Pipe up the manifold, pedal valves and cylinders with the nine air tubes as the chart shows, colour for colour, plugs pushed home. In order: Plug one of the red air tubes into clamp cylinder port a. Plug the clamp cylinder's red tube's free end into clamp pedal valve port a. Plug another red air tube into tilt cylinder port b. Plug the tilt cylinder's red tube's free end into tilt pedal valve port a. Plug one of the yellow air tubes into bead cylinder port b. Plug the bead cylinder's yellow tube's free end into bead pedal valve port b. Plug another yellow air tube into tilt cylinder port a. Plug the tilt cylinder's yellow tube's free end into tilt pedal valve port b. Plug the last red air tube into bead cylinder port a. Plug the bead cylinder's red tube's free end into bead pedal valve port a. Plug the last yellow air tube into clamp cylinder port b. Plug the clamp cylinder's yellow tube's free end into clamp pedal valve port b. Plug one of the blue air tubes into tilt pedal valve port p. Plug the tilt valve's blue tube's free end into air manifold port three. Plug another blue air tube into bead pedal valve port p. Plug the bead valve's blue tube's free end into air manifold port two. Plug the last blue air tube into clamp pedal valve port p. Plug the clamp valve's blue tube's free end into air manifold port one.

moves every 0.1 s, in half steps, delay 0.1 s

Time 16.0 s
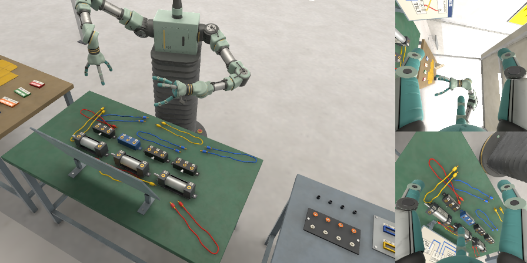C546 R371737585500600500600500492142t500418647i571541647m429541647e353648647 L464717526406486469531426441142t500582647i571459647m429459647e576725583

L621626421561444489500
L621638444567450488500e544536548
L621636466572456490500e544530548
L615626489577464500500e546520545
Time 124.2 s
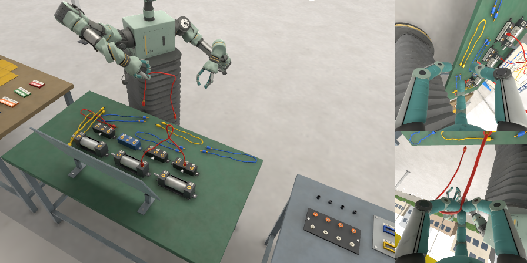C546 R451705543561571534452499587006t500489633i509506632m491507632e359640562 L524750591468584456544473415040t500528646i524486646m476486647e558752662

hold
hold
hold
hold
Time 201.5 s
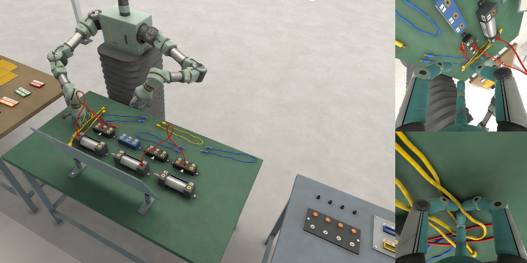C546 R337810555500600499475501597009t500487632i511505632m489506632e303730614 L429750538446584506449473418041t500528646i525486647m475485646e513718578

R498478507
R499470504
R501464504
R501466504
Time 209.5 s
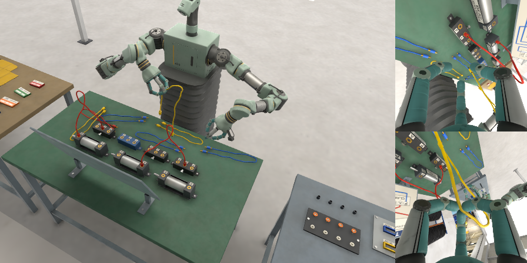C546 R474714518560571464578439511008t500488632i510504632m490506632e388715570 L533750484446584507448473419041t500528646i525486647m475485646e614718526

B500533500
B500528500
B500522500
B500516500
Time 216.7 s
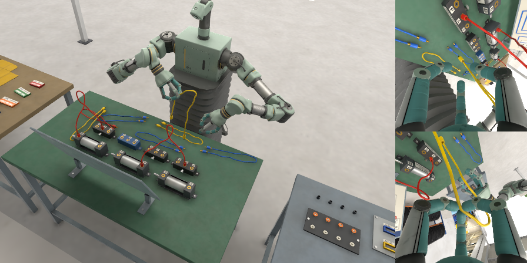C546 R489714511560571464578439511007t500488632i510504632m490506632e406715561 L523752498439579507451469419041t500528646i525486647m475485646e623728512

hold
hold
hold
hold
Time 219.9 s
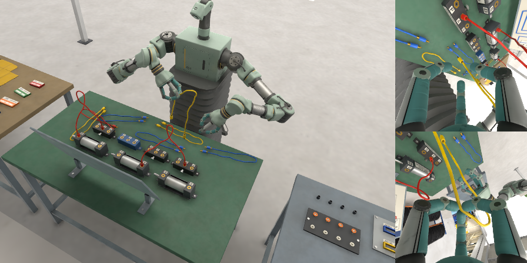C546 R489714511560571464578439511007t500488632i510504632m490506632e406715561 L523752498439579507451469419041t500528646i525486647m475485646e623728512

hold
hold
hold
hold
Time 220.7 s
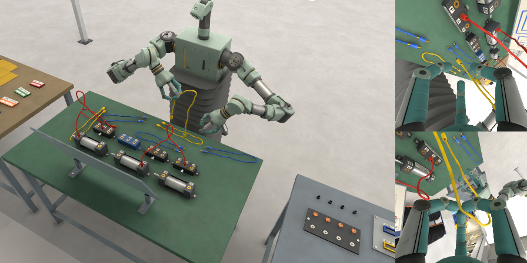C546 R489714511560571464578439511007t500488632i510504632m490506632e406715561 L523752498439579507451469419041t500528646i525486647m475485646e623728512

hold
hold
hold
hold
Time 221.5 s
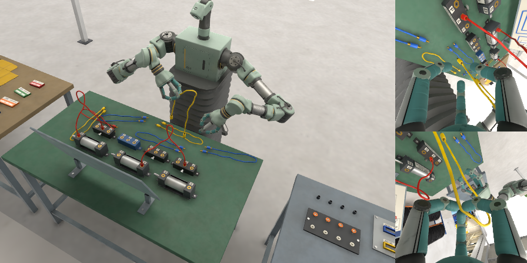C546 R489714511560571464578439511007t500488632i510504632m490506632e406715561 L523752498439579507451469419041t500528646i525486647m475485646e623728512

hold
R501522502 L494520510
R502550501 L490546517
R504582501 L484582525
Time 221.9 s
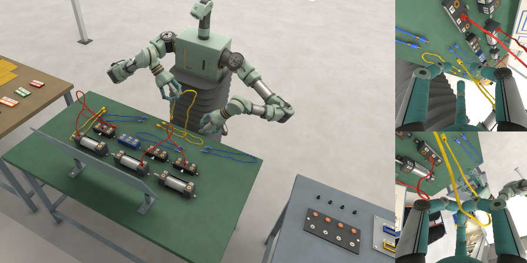C546 R489715511560571463578439511007t500488632i510504632m490506632e406715561 L523754499439579507451469419041t500528646i525486647m475485646e623728512

R504598501 L482604532
R504594501 L480614534
R503580503 L482610534e488578539
R503560503 L485592529
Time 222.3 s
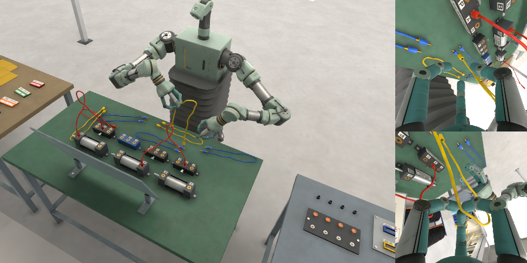C546 R489730511560571464578439511007t500488632i510504632m490506632e406725564 L520770503439579507451470419041t500528646i525486647m475485646e622737516

R501546504 L488570524
R501538504 L492542517
R499532502 L496522509
R499522502
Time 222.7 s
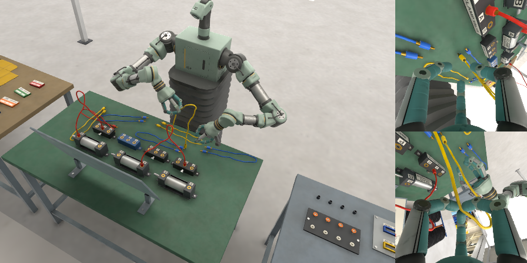C546 R490737511560571464578439511007t500488632i510504632m490506632e406732567 L519780506439579507451469419041t500528646i525486647m475485646e621746521

hold
hold
R499500504
hold
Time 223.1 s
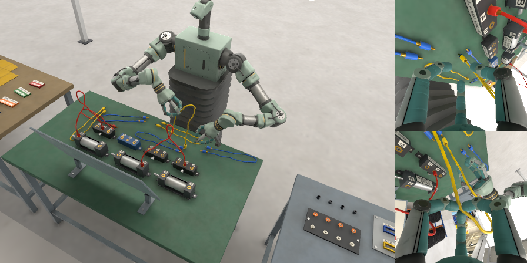C546 R490740510560571463578439511007t500488632i510504632m490506632e406734568 L518782506439579507451469419041t500528646i525486647m475485646e621746521

hold
hold
hold
hold
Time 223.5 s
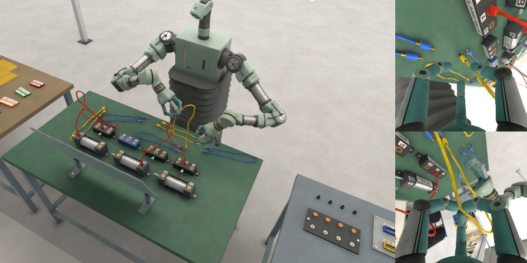C546 R490740511560571463578439511007t500488632i510504632m490506632e406734569 L518782506439579507451469419041t500528646i525486647m475485646e621746521

hold
hold
hold
hold
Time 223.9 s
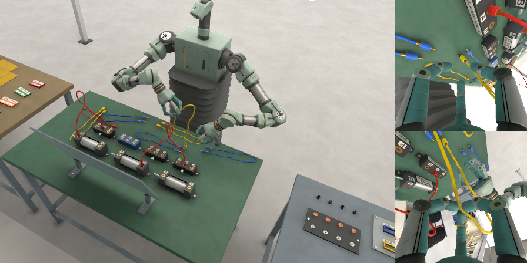C546 R490740511560571464578439511007t500488632i510504632m490506632e406734569 L518782506439579507451469419041t500528646i525486647m475485646e621746521

hold
hold
hold
hold
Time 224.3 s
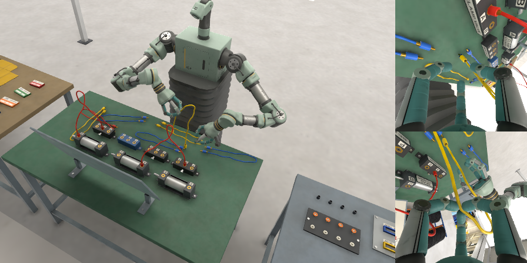C546 R490740511560571463578439511007t500488632i510504632m490506632e406734568 L518782506439579507451469419041t500528646i525486647m475485646e621746521

hold
hold
hold
R499506502 L502496499
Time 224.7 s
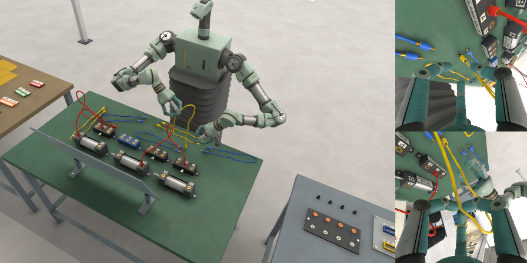C546 R490740511560571463578439511007t500488632i510504632m490506632e406734568 L518782506439579507451469419041t500528646i525486647m475485646e621746521

R499516502 L506496498
R499524502
R499524502 L504498499
R499516504
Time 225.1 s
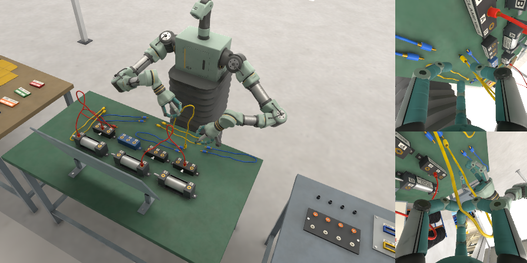C546 R490742511560571464578439511007t500488632i510504632m490506632e406735569 L519782506439579507451469419041t500528646i525486647m475485646e621746522

hold
hold
hold
hold
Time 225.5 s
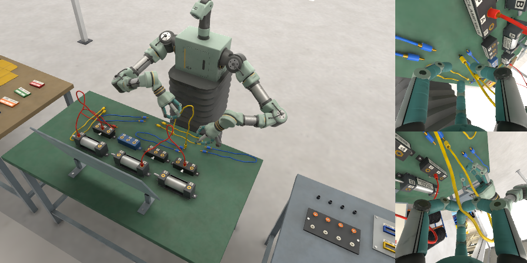C546 R490745511560571463578439511007t500488632i510504632m490506632e406737570 L519782505439579507451469419041t500528646i525486647m475485646e622746522

R501498502
hold
hold
hold
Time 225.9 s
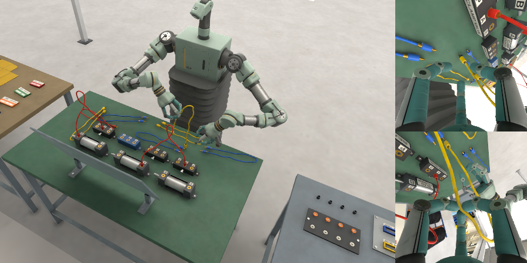C546 R490745511560571463578439511007t500488632i510504632m490506632e406737570 L519782505439579507451469419041t500528646i525486647m475485646e622746522

hold
L481510514496500499500
L461524523493498496500
L440542531490500492500
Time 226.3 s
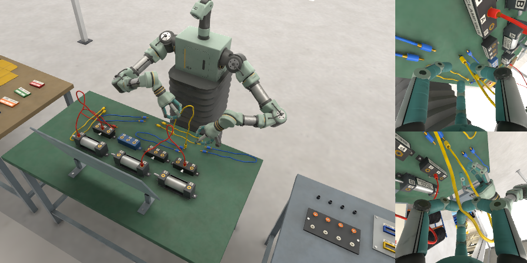C546 R490745510560571463578439511007t500488632i510504632m490506632e406737570 L518783506439579506451469419041t500528646i525486647m475485646e621746522

L430552532489498491500
L430560526490500492500
L437562520e430570515
L449558512e443560520
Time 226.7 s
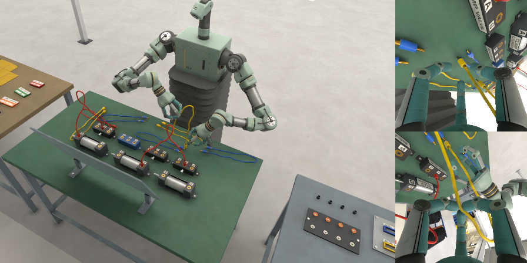C546 R490745510560571463578439511007t500488632i510504632m490506632e406737570 L508791510443582502450467420041t500528646i525486647m475485646e611756521

L461552509
L474534505
hold
hold
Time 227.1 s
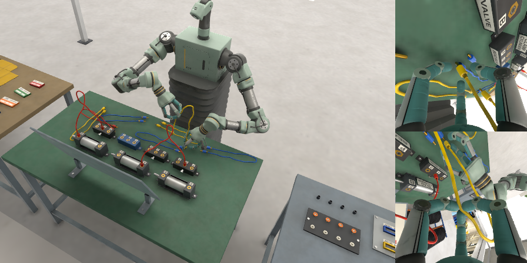C546 R490745511560571463578439511007t500488632i510504632m490506632e406737570 L502799511443582501449466421041t500528646i525486647m475485646e603764524

L499500502
hold
hold
hold
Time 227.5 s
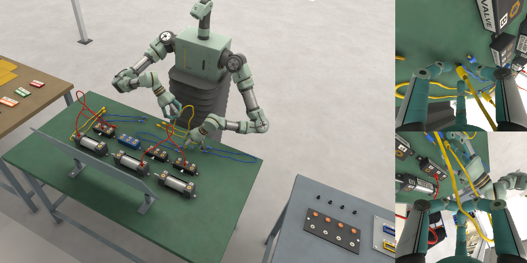C546 R490745511560571463578439511007t500488632i510504632m490506632e406737570 L502800511443582501449466421041t500528646i525486647m475485646e602765524

hold
hold
hold
L500496500
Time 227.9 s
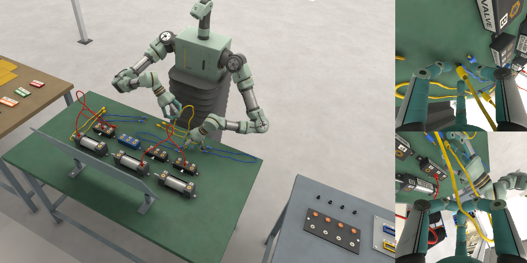C546 R490745511560571463578439511007t500488632i510504632m490506632e406737570 L502800511443582501449466421041t500528646i525486647m475485646e602765524

hold
hold
L501498502
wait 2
Lt500496501i495503500m503502501
hold
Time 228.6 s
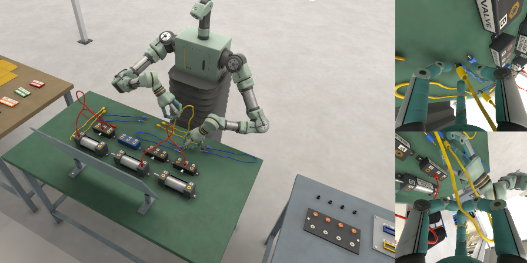C546 R490745511560571463578439511007t500488632i510504632m490506632e406737570 L502800510443582501449466421041t500528646i524486647m476485646e602765524

Lt500495500i495503499m504503500
Lt500494500i495503500m505503500
Lt500494500i495503500m505503500
Lt500495500m505503500
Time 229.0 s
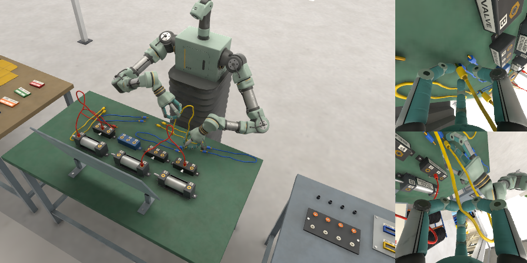C546 R490745511560571463578439511007t500488632i510504632m490506632e406737570 L502800510443582501449466421028t500521647i518489647m480489647e602765524

Lt500494500i495503500m505503500
Lt500494500i495503500m505503500
Lt500494500i495503500m505503500
Lt500499499m501501499
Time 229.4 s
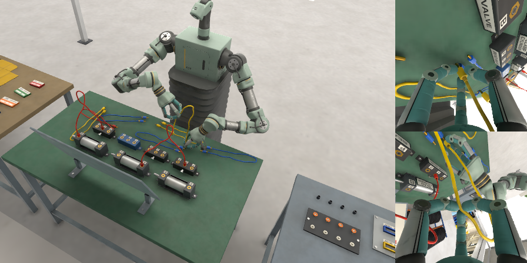C546 R490745511560571463578439511007t500488632i510504632m490506632e406737570 L502800510443582501449466421016t500515647i513492647m485491647e602765524

Lt500489494i486508492m514508492
Lt500479487i475515481m526515481
Lt500472481i468519471m534520471
Lt500473482i470518473m532520472
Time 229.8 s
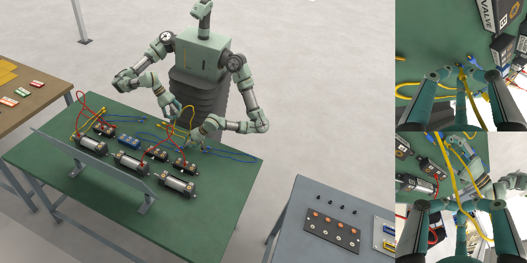C546 R490745511560571463578439511007t500488632i510504632m490506632e406737570 L502800510443582501449466421010t500513646i510494646m487492646e602765524

Lt500474483i470517474m532520473
hold
Lm531520474
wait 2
R477494506492508492500 L504472499502502491500
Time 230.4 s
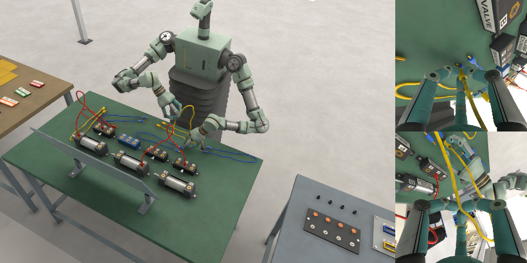C546 R490745511560571463578439511007t500488632i510504632m490506632e406737570 L502800510443582501449466421009t500512645i510494646m488492646e602765524

R453490511485516483500 L507444494503504482500
R423486515476526473500 L507408479504508470500
R406484520471530469500 L500386463504510462500
R398482522469532463500 L485386431504512462500
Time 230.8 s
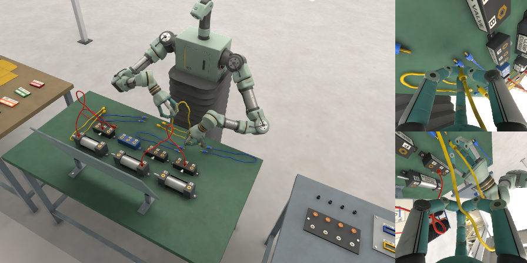C546 R485744511562564455575434509007t500487632i510504632m490506632e403742578 L503793509449586503446471421009t500512645i510494646m488492646e600760517

R400482521469532463500 L468400401503510466500e398394395
R416486517473528468500 L449430377504506476500m531521473e394424425
R433488512477522475500 L435456364503504487500
R459492509 L428478358
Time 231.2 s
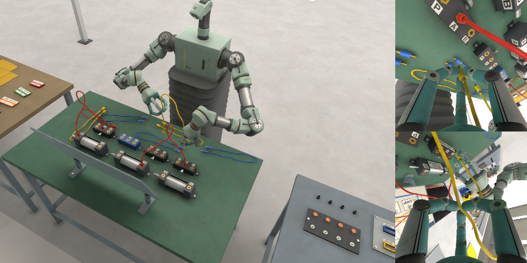C546 R469741513564543436562422509007t500487632i510504632m491506632e399754600 L499778496466594508438484424009t500512645i509494645m488492646e586743499

L425490357
R493496504497502497500 L425494355i470518473m532519473
L425496357
R501498502 L428498366
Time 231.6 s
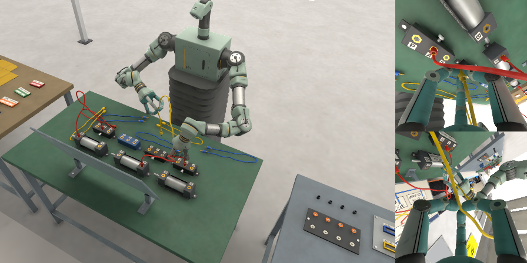C546 R463740514562534430557419511007t500487632i510504632m490506632e400757608 L486776470469595510436487424009t500512645i510494645m488492646e569738494

L435504385
L448516425
L463528463
L478526489
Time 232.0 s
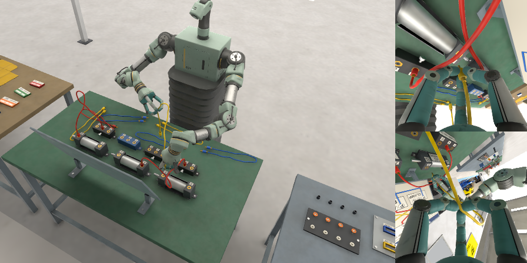C546 R463740514562534430557419511007t500488632i510504632m490506633e400757608 L476777453469595510436487424009t500512645i510494646m488492646e549732493

hold
hold
hold
hold
